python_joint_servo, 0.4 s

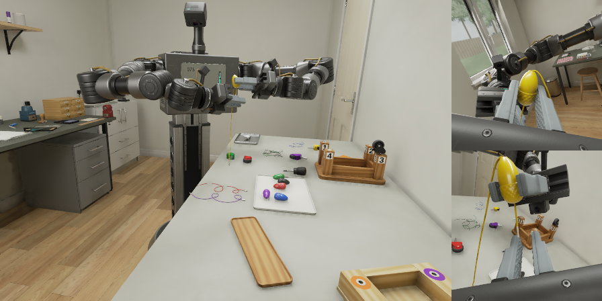R joints 82 34 -80 86 -25 48 39, 564 -23 312, -22 97 -13, 82 25 51, 15. L joints 97 33 -112 99 24 33 -117, 526 -19 370, -15 -99 6, -84 9 -54, 23. Torso joints 686. Base. Camera 1383 -421 406, -88 38 -28, 39 92 3
right.servo_j([1.424, 0.592, -1.390, 1.506, -0.435, 0.837, 0.683])
right.gripper.move(0.015)
left.servo_j([1.696, 0.577, -1.948, 1.729, 0.426, 0.573, -2.036])
left.gripper.move(0.023)
torso.move(0.686)
base.move(0.000, 0.000, 0.000)

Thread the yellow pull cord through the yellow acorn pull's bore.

right.servo_j([1.440, 0.640, -1.396, 1.480, -0.455, 0.910, 0.664])
left.servo_j([1.696, 0.577, -1.948, 1.730, 0.425, 0.572, -2.036])
left.gripper.move(0.000)
